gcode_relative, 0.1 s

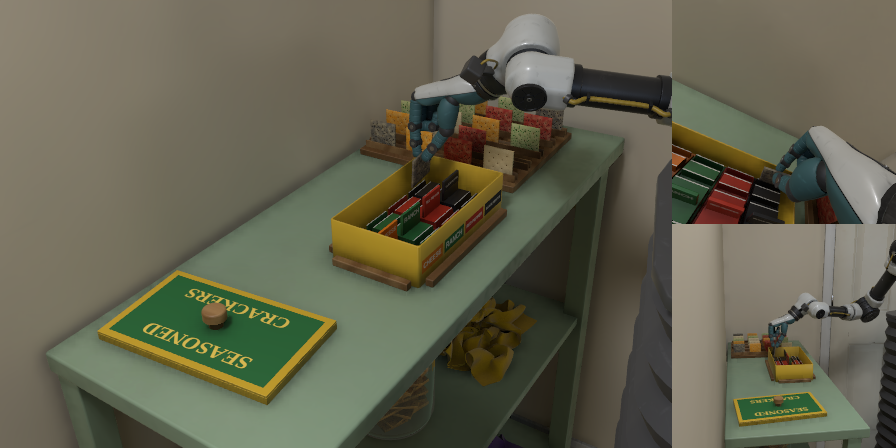R 464 -408 88, 24 11 -97, 91 -37 18, 0, tips 16 38 124, 17 53 126, 6 45 62, -10 43 56, -22 42 50. Base. Camera 186 629 589, 33 -80 -50, -93 -35 -5

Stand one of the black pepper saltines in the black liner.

G91 G1 X-0.2 Y0.1 Z-4.1 A0.0 B0.0 C0.0 S0.5
